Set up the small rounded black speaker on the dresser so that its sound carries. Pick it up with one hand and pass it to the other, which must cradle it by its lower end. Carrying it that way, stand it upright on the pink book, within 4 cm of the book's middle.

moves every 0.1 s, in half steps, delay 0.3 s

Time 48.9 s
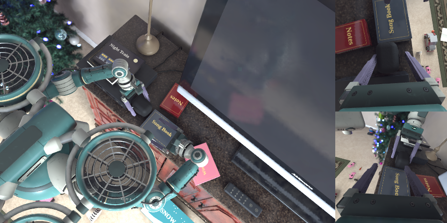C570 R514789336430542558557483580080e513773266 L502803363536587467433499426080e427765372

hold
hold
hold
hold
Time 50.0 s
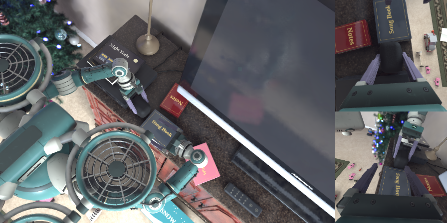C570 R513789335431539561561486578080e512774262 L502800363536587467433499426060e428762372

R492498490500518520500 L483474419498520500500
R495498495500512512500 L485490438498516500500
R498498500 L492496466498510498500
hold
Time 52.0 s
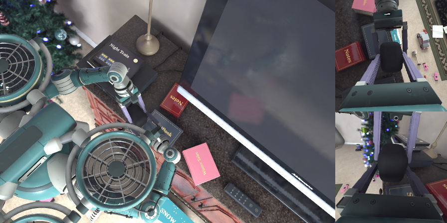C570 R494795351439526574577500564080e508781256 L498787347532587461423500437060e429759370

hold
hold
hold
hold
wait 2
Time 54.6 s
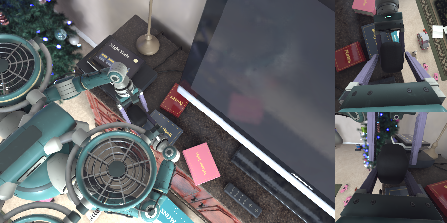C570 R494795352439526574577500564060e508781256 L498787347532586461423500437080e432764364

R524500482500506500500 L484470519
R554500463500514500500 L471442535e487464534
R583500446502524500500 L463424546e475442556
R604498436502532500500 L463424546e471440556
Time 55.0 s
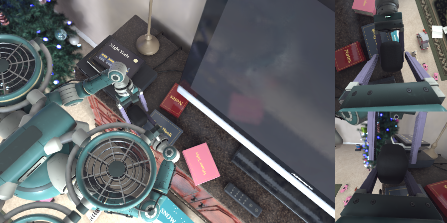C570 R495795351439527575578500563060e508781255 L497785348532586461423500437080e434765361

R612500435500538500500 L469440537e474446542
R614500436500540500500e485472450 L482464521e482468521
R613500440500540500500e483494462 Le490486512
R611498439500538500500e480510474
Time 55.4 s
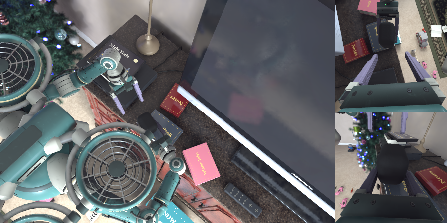C570 R510795341452525584587500550060e506774245 L491773356532587461423500436080e430755370

R613498440500538500500e481522484
R613502438500540500500e481530490
R613506438500542500500e486534499
R614514436500542500500 L500500500
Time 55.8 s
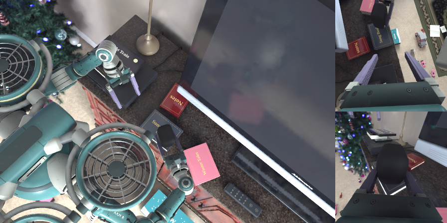C570 R528795330471526592595499530060e504773239 L490770358532586461423500437080e428753371

R613520438500540502500
R605526440500536500500
R593528448500534500500
R564524463500524500500
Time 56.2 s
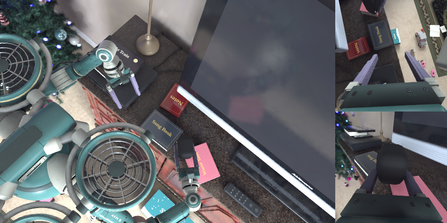C570 R549796319495526597600500505060e501779239 L490770357532586461423500437080e429753371

R536518480500514500500
R516508493
hold
hold
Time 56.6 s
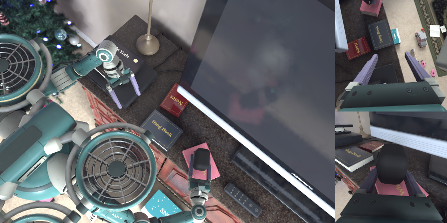C570 R567801308516525595599500483060e502780242 L490770358532586461423500437080e428753371

hold
R500502500
R500506500
R500508500
R500508500
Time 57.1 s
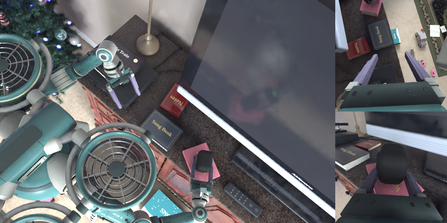C570 R568802308517525595598500482060e503780243 L490770358532586461423500437080e428753371

R502508500
R502510500
R502510500
R500500500
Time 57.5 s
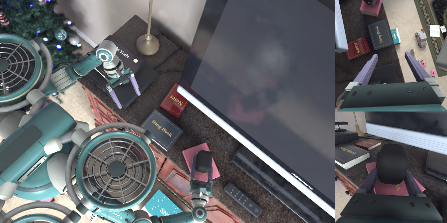C570 R568804308517525595598500482060e503781244 L490770358532586461423500437080e428753371

hold
hold
hold
hold
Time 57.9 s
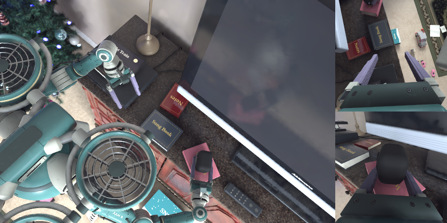C570 R568804308517525595598500482060e503781244 L490770358532586461423500437080e428753371

hold
R500500500500500500520
hold
hold
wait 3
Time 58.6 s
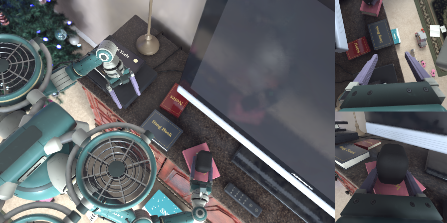C570 R568804308517526595598500482060e503781244 L490770358532586461423500437080e428753371

hold
R498494487
R495486473
R490472443
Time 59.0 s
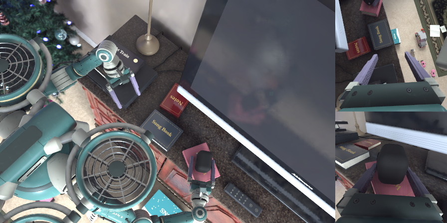C570 R568804308517525595598500482080e503781244 L490770358532586461423500437080e428753371

R485460418
R482452401
R481448397500500500500
R484454412
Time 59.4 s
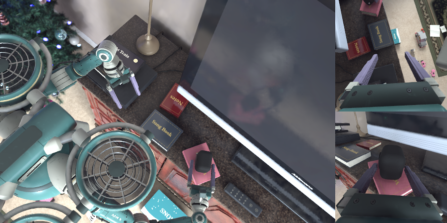C570 R567801301517525595598500482080e502780241 L490770358532586461423500437080e428753371

R486466432
R493480462
R497492483
hold
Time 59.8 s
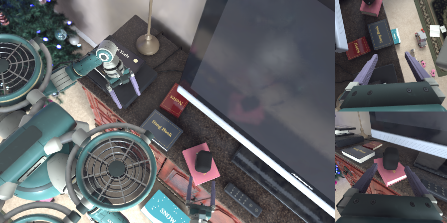C570 R563791282518526595598500482080e497774232 L490770357532586461423500437080e428753371

hold
hold
hold
hold
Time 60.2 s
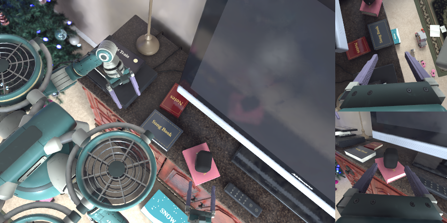C570 R563790280518526595598500482080e497773232 L490770358532586461423500437080e428753371

hold
hold
hold
hold
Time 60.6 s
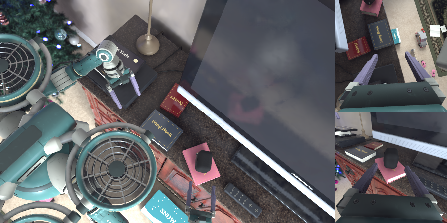C570 R563790280518526595598500482080e497773232 L490770358532586461423500437080e428753371

hold
hold
hold
hold
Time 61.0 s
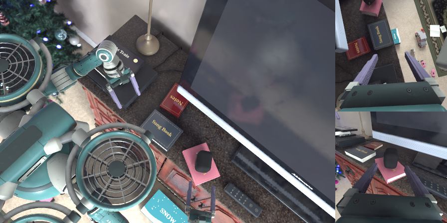C570 R563790280518526595598500482080e497773232 L490770358532586461423500437080e428753371

done
